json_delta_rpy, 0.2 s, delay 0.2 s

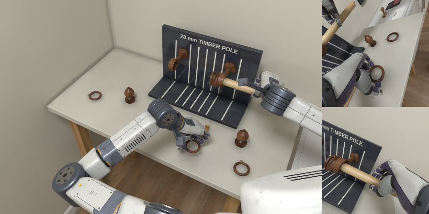R 675 118 186, 38 28 -88, 92 -9 37, 22, tips 15 28 124, 21 65 125, 4 65 125, -12 63 121, -27 63 109. L 475 275 39, 0 0 -100, -67 74 -1, 31, tips 16 -15 109, 16 -78 108, 6 -44 65, -10 -42 58, -21 -41 53. Base. Camera -138 130 866, 65 28 -71, 38 -93 -2

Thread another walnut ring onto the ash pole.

{"right": {"grip": 0.07}, "left": {"position": {"x": 1.3, "y": 0.5, "z": 18.5}, "rotation": {"roll": -5.7, "pitch": 6.0, "yaw": 6.4}, "grip": 0.17, "thumb": {"thumb_x": 0.8, "thumb_y": -1.1, "thumb_z": 0.0}}}
